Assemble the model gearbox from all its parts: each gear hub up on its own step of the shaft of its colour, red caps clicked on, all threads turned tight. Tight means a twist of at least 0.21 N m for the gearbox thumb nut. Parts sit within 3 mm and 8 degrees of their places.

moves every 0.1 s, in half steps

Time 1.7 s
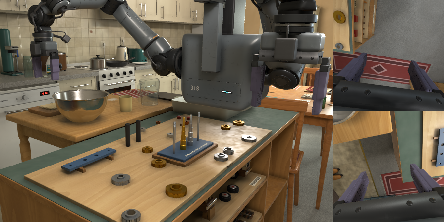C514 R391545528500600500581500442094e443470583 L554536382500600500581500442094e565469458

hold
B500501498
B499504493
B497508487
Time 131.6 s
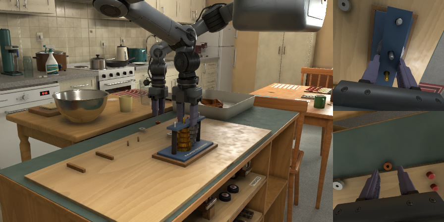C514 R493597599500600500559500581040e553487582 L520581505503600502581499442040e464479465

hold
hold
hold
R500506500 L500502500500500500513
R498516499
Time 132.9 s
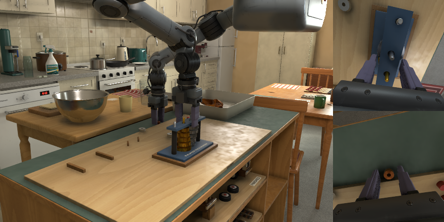C514 R492608599500600500559500581040e548496574 L520581505503600503581499442053e464479464

R502500501500500500470
hold
hold
hold
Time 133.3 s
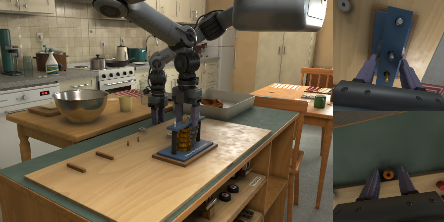C514 R492608599500600500559500581040e549495574 L520581505503600503581499442053e464479464

hold
hold
hold
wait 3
L500484500
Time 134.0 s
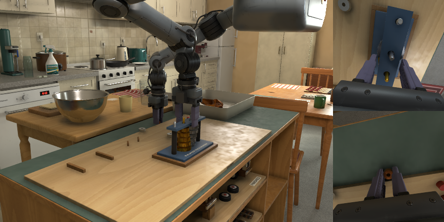C514 R492608599500600500559500581020e549495574 L520581505503600503581499442053e464479464

L500468500500498500496
L494460499500492500500
L489458496500486500500
L480468495500478500500
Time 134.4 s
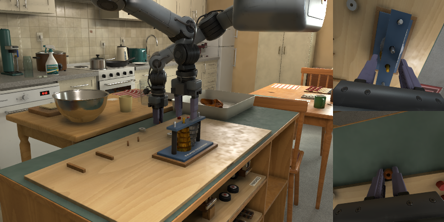C514 R492608599500600500559500581020e549495574 L518573505503600503585499447049e462474463

L475484492498470499500
L471494490498466499500
L469498489499464502500
L469500489499464502500
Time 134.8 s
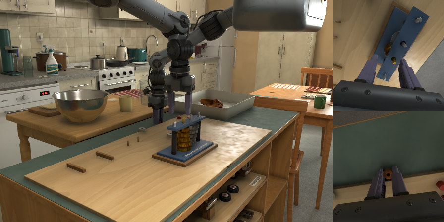C514 R492608599500600500559500581020e549495574 L512571503502600503595499469049e459473457

L469498489500464500500
L468498488500464500500
L469500489499464502500
L468500491497462501500
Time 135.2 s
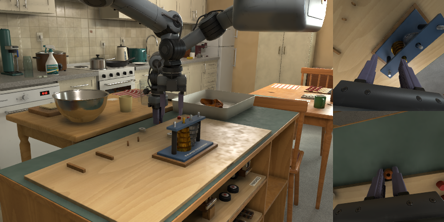C514 R492608599500600500559500581020e549495574 L505570500501600503600499497049e456474451

L468498491498462499500
R498490499 L468498488500464500500e490496473
R500478496500498500500 L470500487500464500500e491492476
R505462484500494500500 L469498489500464500500e492496474
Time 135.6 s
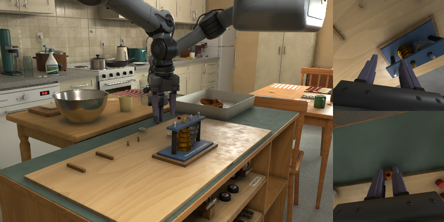C514 R492605598500600500558500581020e550494576 L498570498500600503597499526049e454473445

R511450465500488500500 L467498490499464502500
R519452439500480500500 L469498489497464501500
R524458419498472499500 L471500490498464499500e492488479
R528464405498468499500 L469500489500464500500e493476484
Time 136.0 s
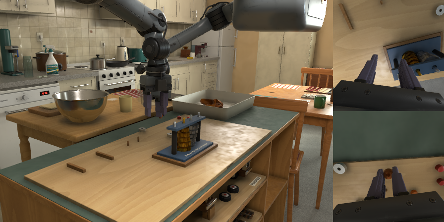C514 R496595586500600500546500589020e558485587 L491570496500600502586499552049e452472440

R526464400498466499500 L468498488500464500500e494480483
R529466399498466499500 L469498489500464500500
R528466401500466500500e494476503 L468498488500464500500
R528466401501466498500 L469498489498464499500
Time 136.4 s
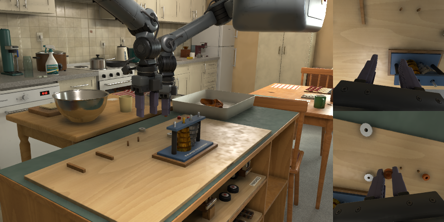C514 R502587564499600500521500598020e560479590 L484569493499600502568499574049e451470435

R528468401499468497500 L469500489498464499500
R528468401498468499500 L471500490500464500500
R527466402498466499500 L469498489500464500500
R528466401498466499500 L469498489500464500500
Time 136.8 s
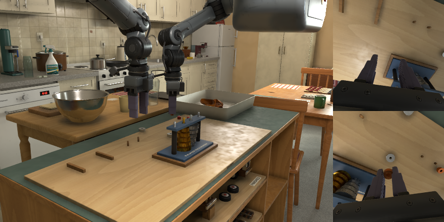C514 R508580542500600500495500600020e555476587 L477569491500600501544500590049e450470430

R528468401500466500500 L469498489500464500500
R530470402500468500500 L469498489500464500500
R527472402500468500500e448486454 L467498490498464499500
R526472404500466500500e440466444 L469498489498464499500
